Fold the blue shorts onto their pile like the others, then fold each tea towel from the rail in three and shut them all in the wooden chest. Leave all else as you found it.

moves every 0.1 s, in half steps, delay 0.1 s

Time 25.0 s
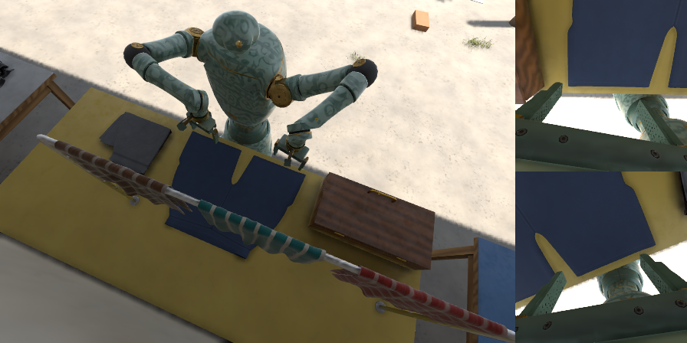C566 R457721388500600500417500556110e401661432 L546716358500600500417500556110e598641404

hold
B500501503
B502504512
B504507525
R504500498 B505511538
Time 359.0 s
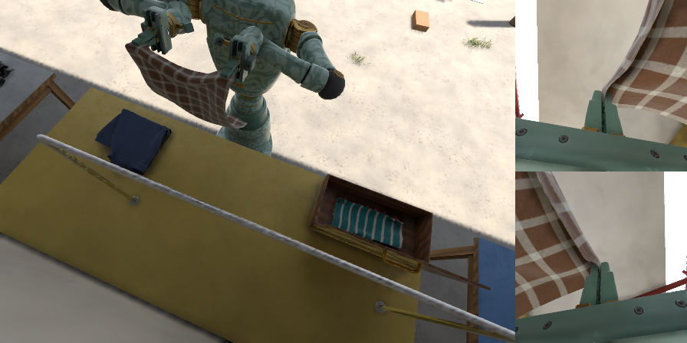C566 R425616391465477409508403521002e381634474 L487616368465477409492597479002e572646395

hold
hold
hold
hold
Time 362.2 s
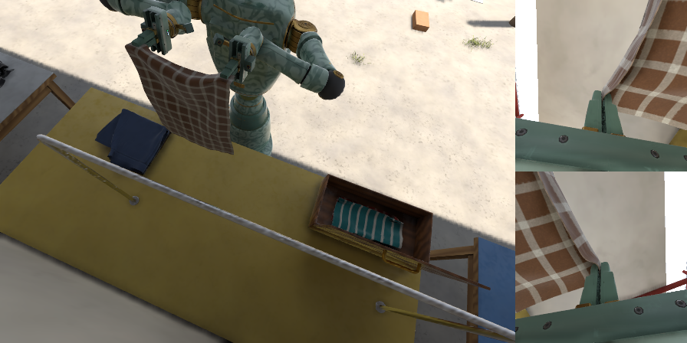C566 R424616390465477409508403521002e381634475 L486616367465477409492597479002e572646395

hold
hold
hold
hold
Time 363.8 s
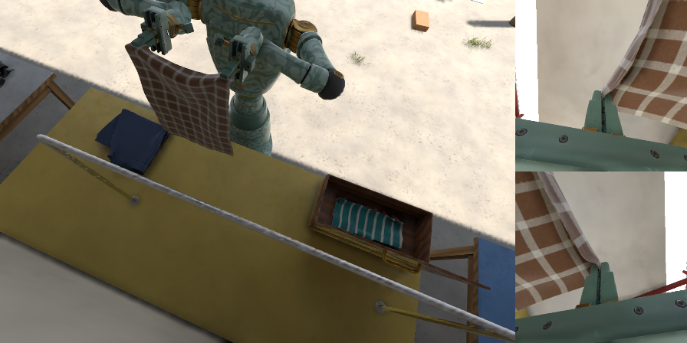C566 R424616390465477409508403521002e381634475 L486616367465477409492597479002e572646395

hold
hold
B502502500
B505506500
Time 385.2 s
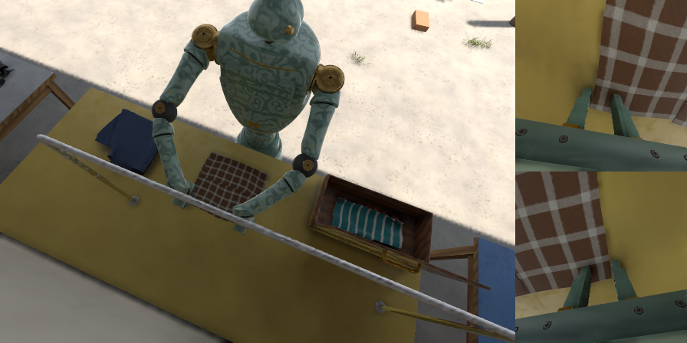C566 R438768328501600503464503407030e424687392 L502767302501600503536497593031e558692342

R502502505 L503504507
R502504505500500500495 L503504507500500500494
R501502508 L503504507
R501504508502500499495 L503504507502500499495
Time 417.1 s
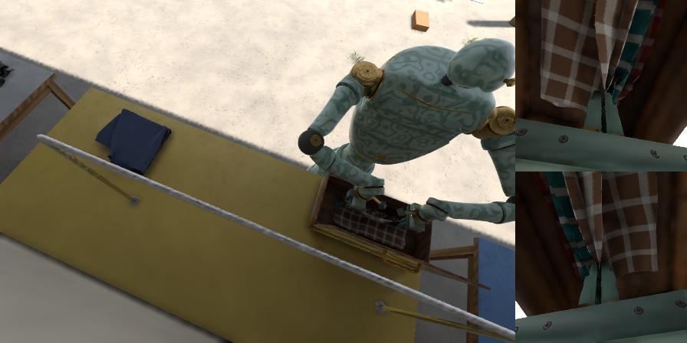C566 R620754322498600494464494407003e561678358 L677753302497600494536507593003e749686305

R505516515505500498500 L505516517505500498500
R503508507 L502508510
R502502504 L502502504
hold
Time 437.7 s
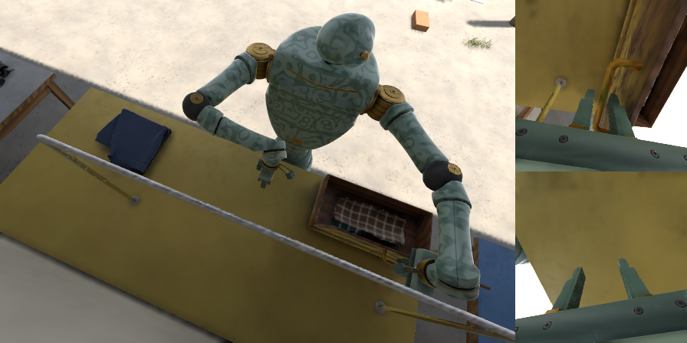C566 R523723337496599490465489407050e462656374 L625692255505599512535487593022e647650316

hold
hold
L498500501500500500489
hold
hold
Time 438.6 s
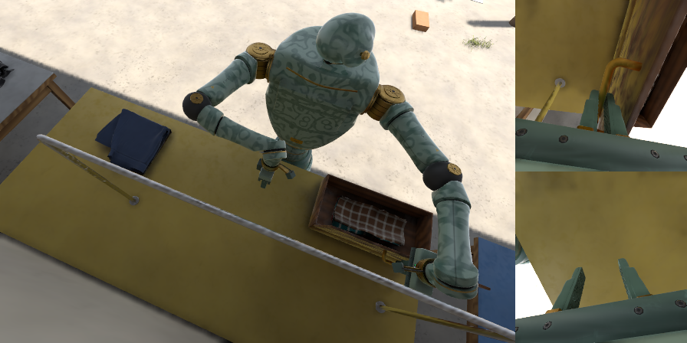C566 R523723337496599490465489407050e462656374 L626692256505599512536487592010e648650316

hold
hold
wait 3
L502498504
L503494512
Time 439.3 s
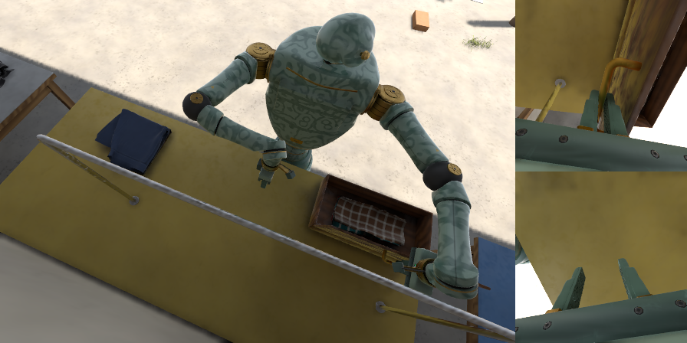C566 R523723337496599490465489407050e462656374 L626692256505599512536487592010e647650316

L508490523498498501500
L512488532496498502500
L513486540496496502500
L515488544497496503500
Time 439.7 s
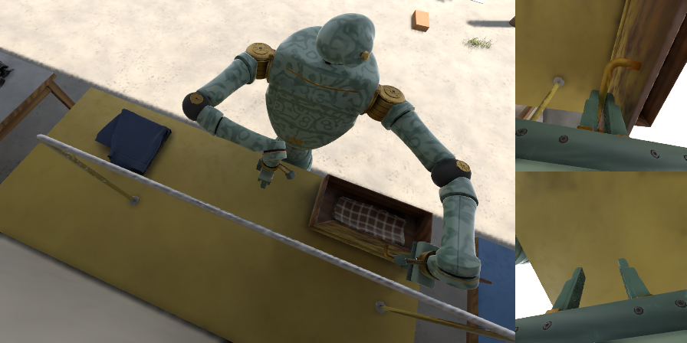C566 R523723337496599490465489407050e462656374 L627690260505599509537490592010e655650318

L516490545497496503500
L517492547497498503500
L517494547497498503500
L516496545497496503500
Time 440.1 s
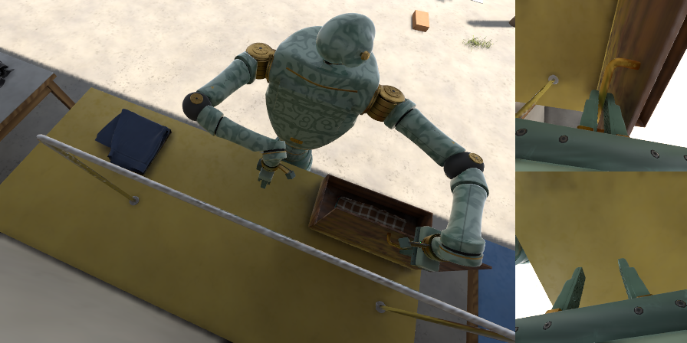C566 R523723337496599490465489407050e462656374 L631688270503600506537494593010e667650325

L516500545496496502500
L516500545496498502500
L516502545497498503500
L516504545497496503500
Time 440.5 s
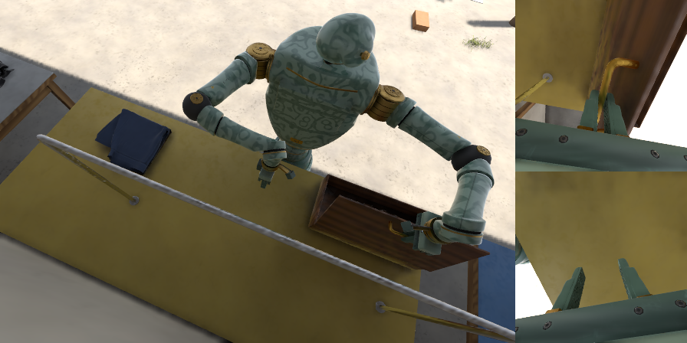C566 R523723337496599490465489407050e462656374 L635688279502600502537498593010e677651332

L516506545497496503500
L516508545496498502500
L516510545496498502500
L515512544497496503500
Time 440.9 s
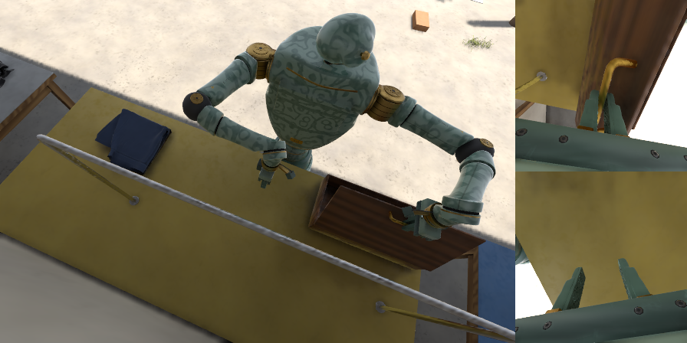C566 R523723337496599490465489407050e462656374 L638690288500600498537502593010e685653340

L515514544497496503500
L514516542497498503500
L514518542496498502500
L514520542496498502500
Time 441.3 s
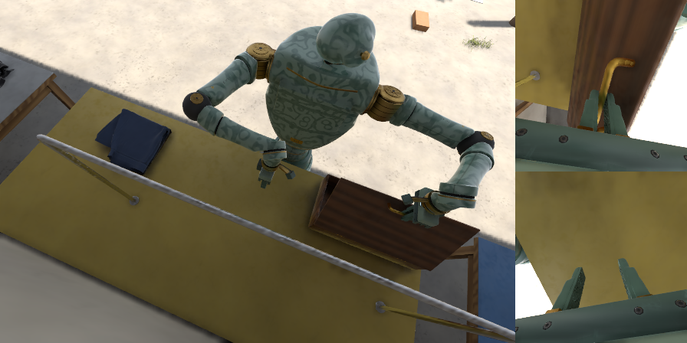C566 R523723337496599490465489407050e462656374 L642693297498600495537505593010e691656348

L513524540497498503500
L513524538497498503500
L513528538497498503500
L512528536496496502500
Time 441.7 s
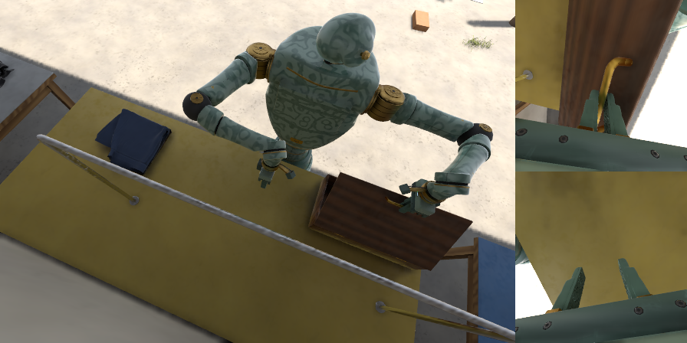C566 R523723337496599490465489407050e462656374 L645698306497600491537509593010e697658358

L511530535496496502500
L510532533497498503500
Re500502500 L510534533497498503500e515518548
L509536531495498504500
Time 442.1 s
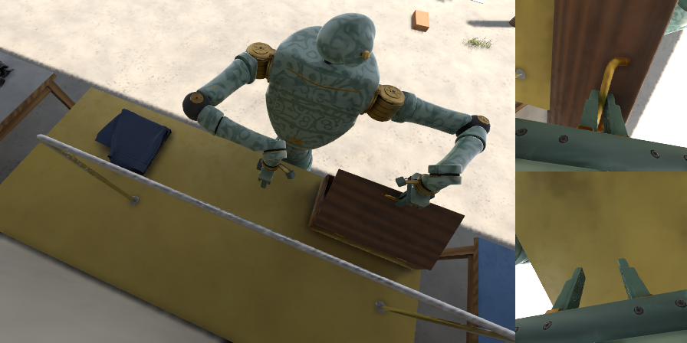C566 R523723337496599490465489407050e462656374 L647705313496599488536512592010e700660368

L509536529495498504500
L510538528497498503500
L510538526496498502500
L509538525496498502500
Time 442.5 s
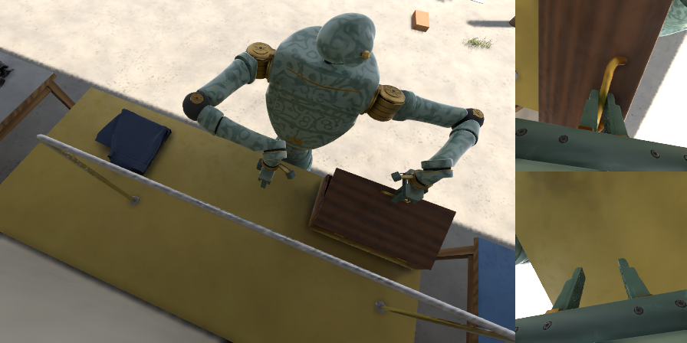C566 R523723337496599490465489407050e462656374 L650713319494599484536517592010e703664378

L508540523496498502500
Re500500500 L507540521496498502500e502518539
L505538517496498502500e501518537
L506532515497498503500e499514531
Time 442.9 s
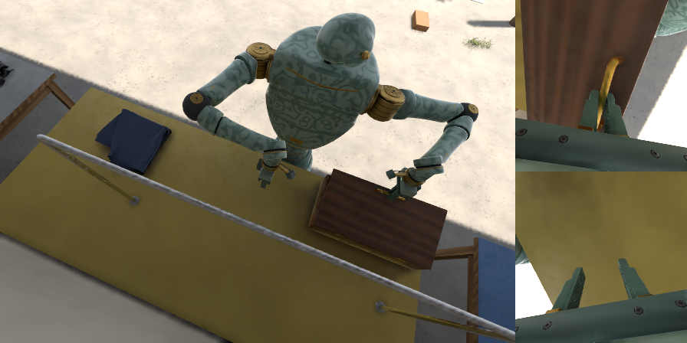C566 R523723337496599490465489407050e462656374 L651722323493598481536521591010e703667387

L505524511e498510521
L503516507
L502506504500498500500
hold
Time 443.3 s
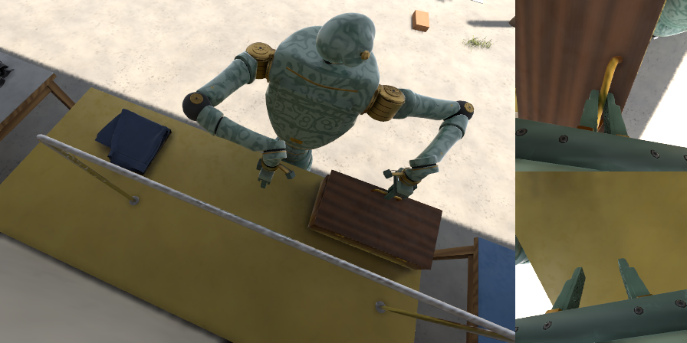C566 R523723337496599490465489407050e462656375 L652727325492598479535522591010e703669391

hold
L501500502
L501504502
L502508504
L502510504498500501500
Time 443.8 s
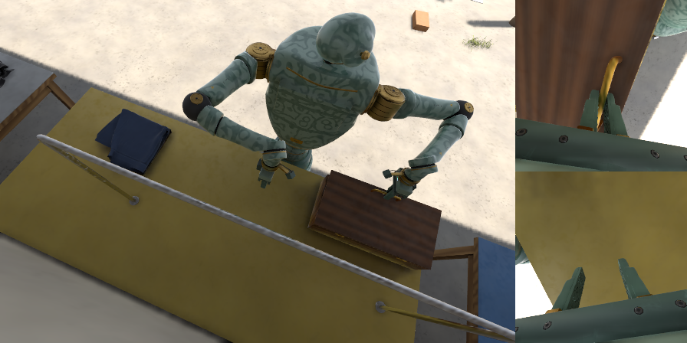C566 R523723337496599490465489407050e462656374 L652728325492597479535522591010e703669392

L502512505
L502514505498498501500
L502516505
L502516505
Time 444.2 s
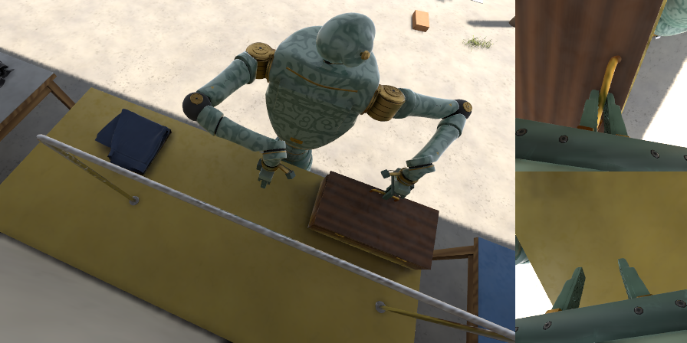C566 R523723337496599490465489407050e462656374 L652731326492597477535524591010e703670394

L502516505499500503500
L502516505
L502514504498498501500e498512510
L502512504
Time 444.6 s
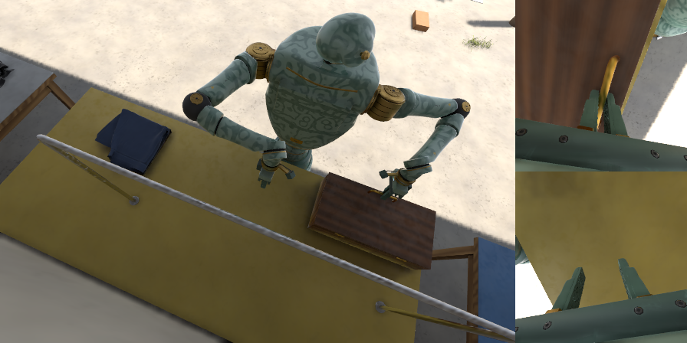C566 R523723337496599490465489407050e462656374 L653735327491597476535525590010e703671396

L502508504
L501504502
L501502502
hold
hold
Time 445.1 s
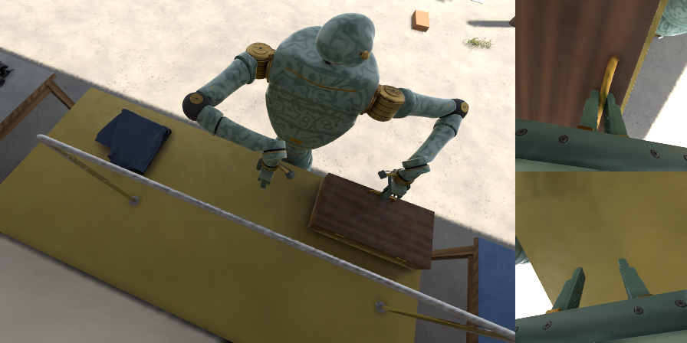C566 R523723337496599490465489407050e462656374 L653736327491597476535526590010e703672396

L501502502500500500510
L501502502500500500508
hold
hold
L500498500500498500517
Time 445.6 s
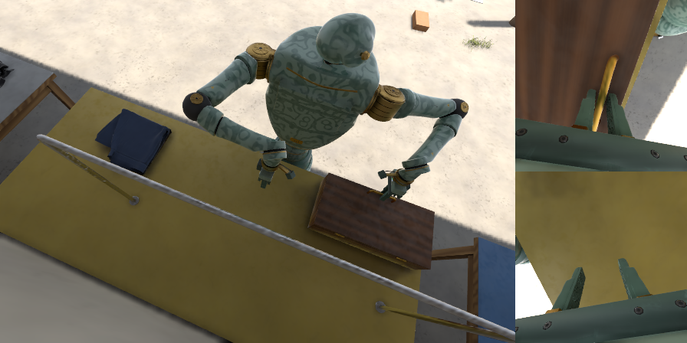C566 R523723337496599490465489407050e462656374 L653736327491597476535526590018e703672396

hold
hold
L499498503
hold
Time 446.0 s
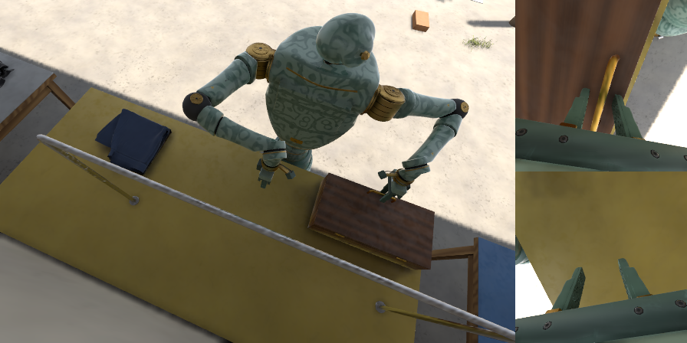C566 R523723337496599490465489407050e462656374 L653736327491597476534526590035e703672396

hold
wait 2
R499498503500500500503 L501490502501500502503
R496498506500500500507 L502478504500502500508
R492496512498500501500 L504464505
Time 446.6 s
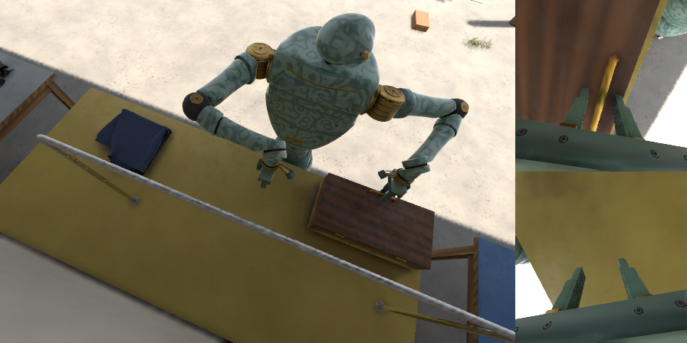C566 R523723337496599490465489407053e462656375 L653736328491597476534526590036e703672397

R488494516498500501510 L507452506500500500511e500492515
R481490522498500501500 L511444504e500494515
R476488526496500502511 L515442500500500500512e500492511
R473488532 L524442494502500499500
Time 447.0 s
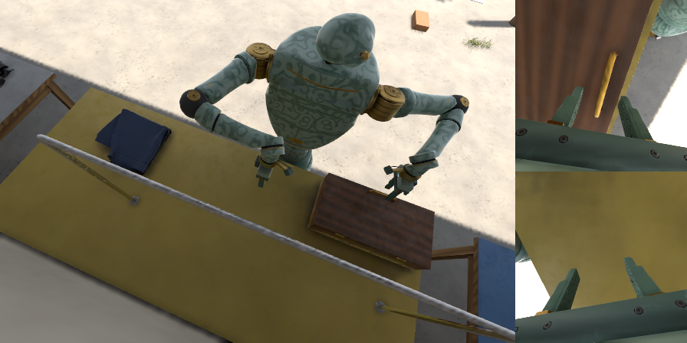C566 R520721340496599489465488407067e459655377 L654726329491597476535526590054e702670400

R469486533496500502511 L535442489502500499513
R466488537 L540444487e500490504
R464486538498500501510 L544446487503500501515
R463486540498500501500 L544448487
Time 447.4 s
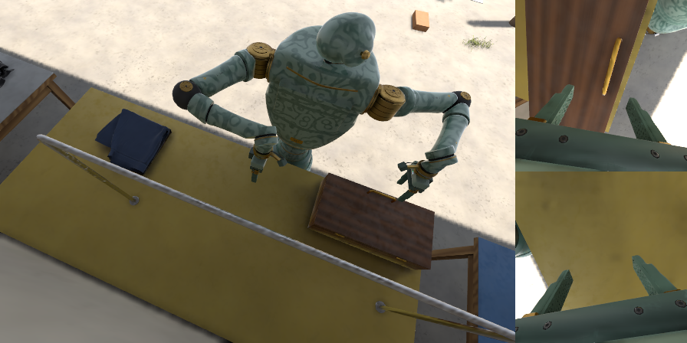C566 R514719347495599486465485408089e452653384 L661714327491597477535525590079e703667401

R466488541498500501507 L543452489504498498511
R470490540499500503500 L540456491e500486491
R472492535499500503504 L538462492504500498505e500492491
R479492527 L530472493504500498500
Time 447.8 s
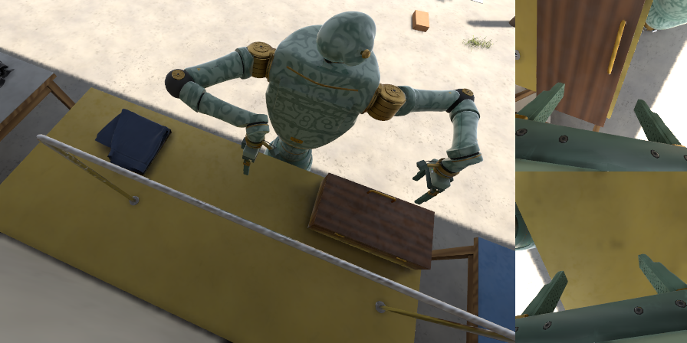C566 R507716355495599484465483408106e446651394 L670704324492597479534523591105e703664401

R485494520 L520482496
R491496510500500500500 L512490497
R498500505
hold
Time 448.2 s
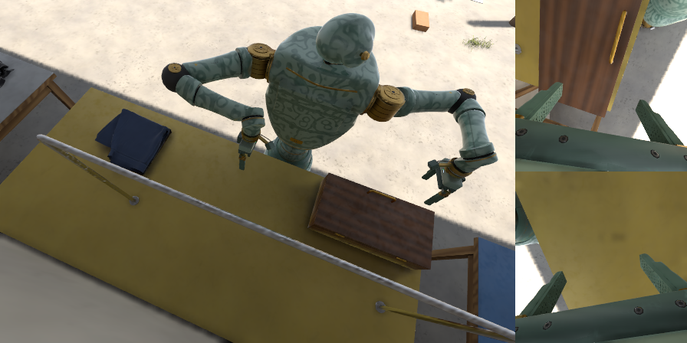C566 R504715359494598484465483408110e443651399 L674700323492598481535521591110e703663400

hold
hold
hold
hold
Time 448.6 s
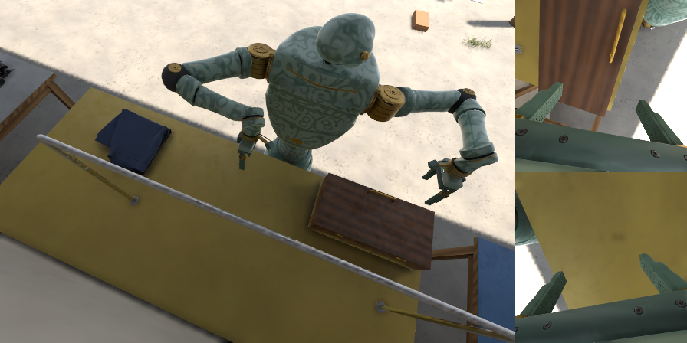C566 R504715359494599484465483408110e443651399 L675700323492598481535521591110e703663400

hold
hold
hold
hold
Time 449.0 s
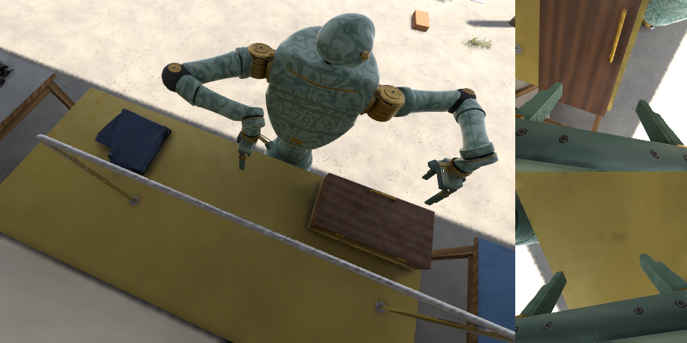C566 R504715359494599484465483408110e443651399 L675700323492598480535521591110e703663400

hold
hold
hold
hold
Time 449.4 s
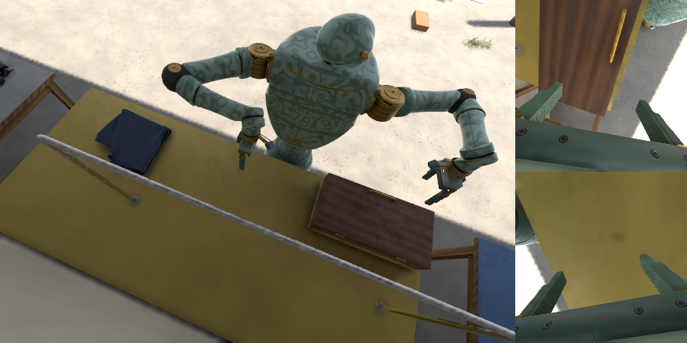C566 R504715359494599484465483408110e443651399 L675700323492598480535521591110e703663400

done
